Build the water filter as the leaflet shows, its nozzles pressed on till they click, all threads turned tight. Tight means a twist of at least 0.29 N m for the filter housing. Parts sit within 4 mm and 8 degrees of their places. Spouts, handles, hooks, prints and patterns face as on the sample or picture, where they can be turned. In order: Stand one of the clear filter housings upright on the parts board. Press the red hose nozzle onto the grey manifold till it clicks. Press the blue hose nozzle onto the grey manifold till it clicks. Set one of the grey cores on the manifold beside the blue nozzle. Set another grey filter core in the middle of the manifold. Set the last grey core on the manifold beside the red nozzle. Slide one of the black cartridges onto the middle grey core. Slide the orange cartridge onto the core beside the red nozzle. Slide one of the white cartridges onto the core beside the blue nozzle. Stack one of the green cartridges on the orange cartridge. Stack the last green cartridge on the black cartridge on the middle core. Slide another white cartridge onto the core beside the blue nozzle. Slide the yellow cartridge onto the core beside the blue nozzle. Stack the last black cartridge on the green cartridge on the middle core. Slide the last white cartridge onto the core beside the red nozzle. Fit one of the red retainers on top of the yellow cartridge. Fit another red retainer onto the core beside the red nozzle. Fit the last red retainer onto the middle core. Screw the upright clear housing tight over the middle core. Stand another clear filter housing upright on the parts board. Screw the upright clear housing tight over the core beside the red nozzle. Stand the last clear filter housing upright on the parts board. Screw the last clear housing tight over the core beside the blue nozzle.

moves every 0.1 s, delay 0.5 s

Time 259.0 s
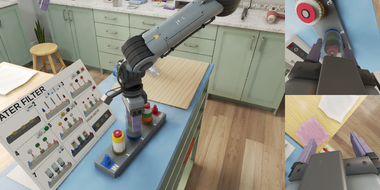C535 R378574534456588480457500590094e474565582 L488640402500600500519500402055e552535419

L500500500500515501500
L500500500500511501500
L500500500500504500500
hold
hold
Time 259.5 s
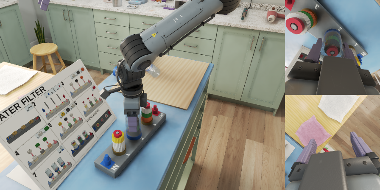C535 R378574534456588480457500590094e474565581 L488640402500600500498500400055e551534418

L500500500500508500500
L500500500500515500500
L500500500500512500500
hold
hold
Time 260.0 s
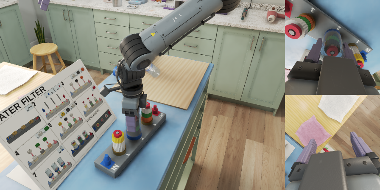C535 R378574534456588480457500590094e474565581 L488640402500600500483500401055e551534418

L500500500500509500500
L500500500500516500500
L500500500500511500500
L500500500500504500500
hold
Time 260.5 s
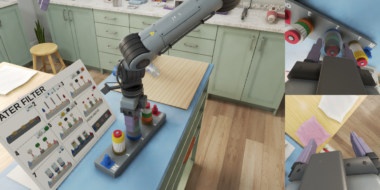C535 R378574534456588480457500590094e474565581 L488640402500600500469500405055e550533417

hold
L500500500500510500500
L500500500500517500500
L500500500500512500500
L500500500500505500500
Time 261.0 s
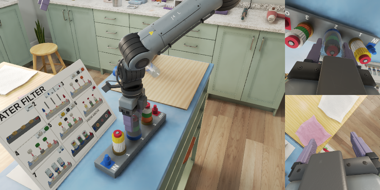C535 R378574534456588480457500590094e474565581 L488640402500600500456500410055e550532416

hold
hold
L500500500500503500500
L500500500500504500500
L500500500500505500500
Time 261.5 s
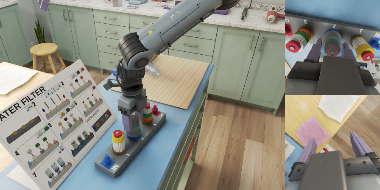C535 R378574534456588480457500590094e474565581 L488640402500600500443500418055e550531416

L500500500500505500500
hold
hold
L500499500500503500500
L500499500500504500500
L500499500500505500500
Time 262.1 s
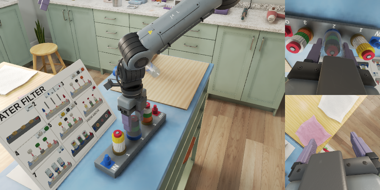C535 R378574534456588480457500590094e474565581 L488640402500600500440500420055e549531415

L500499500500505500500
hold
hold
hold
hold
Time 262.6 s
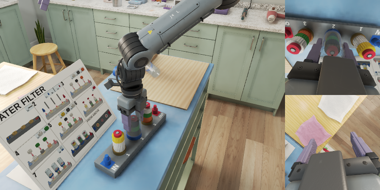C535 R378574534456588480457500590094e474565581 L488640402500600500438500422055e549530415

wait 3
L500499500500510500500
L500499500500517500500
L500499501500516500500
hold
hold
L500499500500504500511
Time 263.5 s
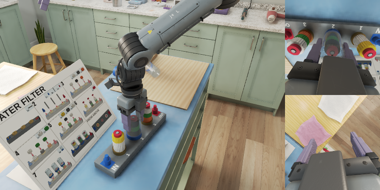C535 R378574534456588480457500590094e474565581 L488640402500600500434500425055e549530415

hold
hold
hold
hold
L498499499
hold
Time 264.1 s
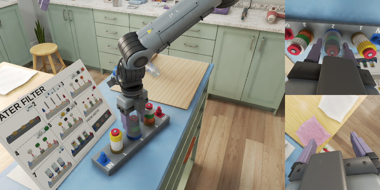C535 R378574534456588480457500590094e474565581 L488640402500600500427500432055e549529415

hold
hold
hold
hold
hold
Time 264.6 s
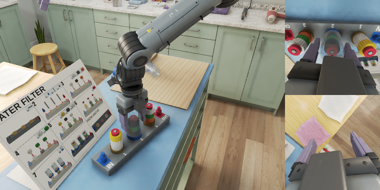C535 R378574534456588480457500590094e474565581 L488639403500600500425500434066e549529414

hold
L500501500
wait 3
L500500500500479500500
L500500500500458500500
L500500500500450500500e507513509
L500500500500449500500
L501500500500449500500
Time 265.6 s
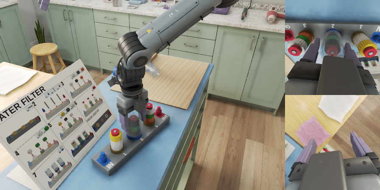C535 R378574534456588480457500590094e474565581 L488640402500600500425500434066e549529415

L500500499500449500500
L500500500500450500500
L499500500500450500500
L500500500500449500500
L500499500500453500500
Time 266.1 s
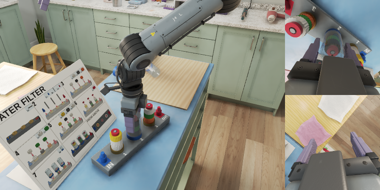C535 R378574534456588480457500590094e474565582 L488640403500600500494500400066e552535419

L500489500500471500500
L500476501500489500500
L500465505503491498500
L499462515507487497500e495491492
L496471529509485497500e493489491
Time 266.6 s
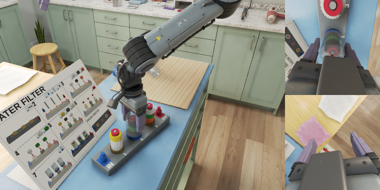C535 R378574534456588480457500590094e474565582 L488640402500600501578500438066e553540423

L495484540509484496500e493490492
L495497548510484497500e494494495
L493504549510484498500e496496497
L493507549510484498500e497497497
L493507549510484499500e498498498
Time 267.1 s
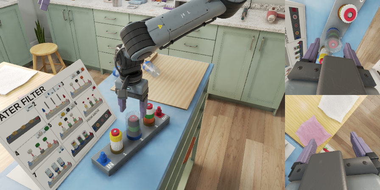C535 R378574534456588480457500590094e474565581 L488626406501600505592501462066e555538421

L493507548510484500500e501499499
L492506548510483501505e504505505
L492506549510483501500
L492507549509484502500
L492507548509484503500
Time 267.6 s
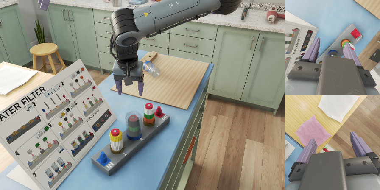C535 R378574534456588480457500590094e474565582 L484624433501597525600500494066e552535418

L491506547509484503500
L491506547509484503500
L490506547509484504500
L491506546508484505500
L491506546508484505500
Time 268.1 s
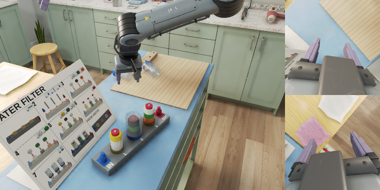C535 R378574534456588480457500590094e474565581 L480628459489591540597500525071e557541424

L491506546508484506500
L490505545507484506500
L491506545507483506500
L491506543506484507500
L494510531504488506500
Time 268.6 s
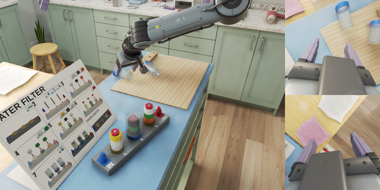C535 R378574534456588480457500590094e474565581 L475631485469582548584500554071e566550437

L496513517502492504500
L498509507501496502500
L499504503
hold
hold
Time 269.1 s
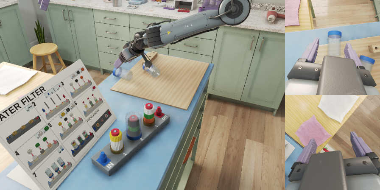C535 R378574534456588480457500590094e474565581 L470634509447571546565500576071e574558455

hold
L501510499
L501520499
L500527499500499500500
L499530499
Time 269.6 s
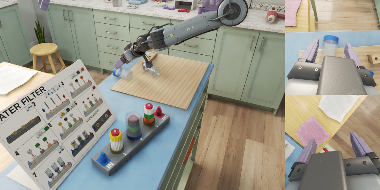C535 R378574534456588480457500590094e474565581 L469638512443569544561500579071e574559458

L500526499
L500518499
L500509499
L500503500
hold
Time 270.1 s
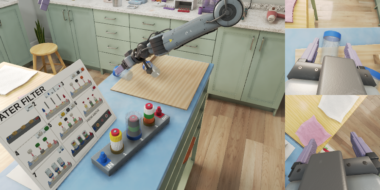C535 R378574534456588480457500590094e474565581 L469649512442569543560500580071e570561461

L500500500500500500474
hold
hold
hold
hold
hold
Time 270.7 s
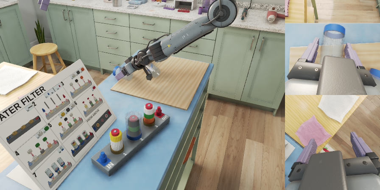C535 R378574534456588480457500590094e474565581 L469654512442569543560500580071e568561462

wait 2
Le498499494
Le494498487
Le492497484
Le490496484
Le489495484
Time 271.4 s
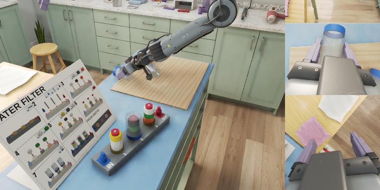C535 R378574534456588480457500590094e474565581 L469654512442569543560500580058e568561462

L500493500499499499500
L501484499498498498500
L504479500497495494500
L507477498494492490500e512497494
L513479498492490488500e512497497
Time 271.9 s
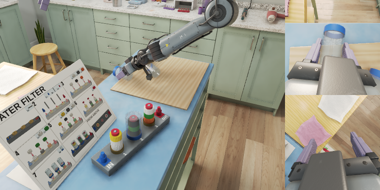C535 R378574534456588480457500590094e474565581 L469654512442569543560500580058e563560455

L519483497492489487500
L525487498493489487500
L527491498494489487500
L529494498494489486500
L529494499495489486500
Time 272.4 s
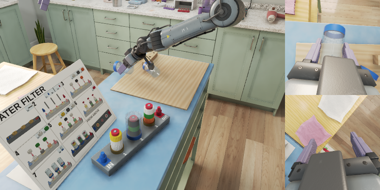C535 R378574534456588480457500590094e474565581 L472643511448580530550500586058e569558451

L529494499495489486500
L529494499496489485500
L529493500497489485500
L530493500497489485500
L530493500497489485500
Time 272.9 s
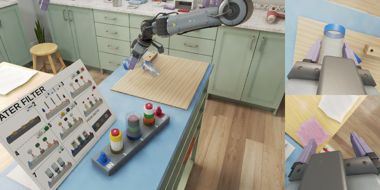C535 R378574534456588480457500590094e474565581 L487638510466593511531500595058e576557455

L529492500498489485500
L530492501499489485500
L530492501500489485500
L530492501500489485500
L530492502501489485500
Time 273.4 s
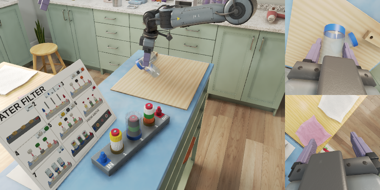C535 R378574534456588480457500590094e474565581 L502635509490599501512500599058e582558461

L530493502502489485500
L530495502502489485500
L530500502502489485500
L529506502503489485500
L524512503504489485500
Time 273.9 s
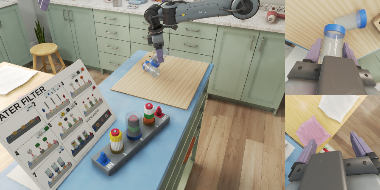C535 R378574534456588480457500590094e474565581 L520630510521598503489500599058e593557480

L519517503505489486500
L513521503505489487500
L510523503505490487500
L505521502505492489500
L501517502504494492500
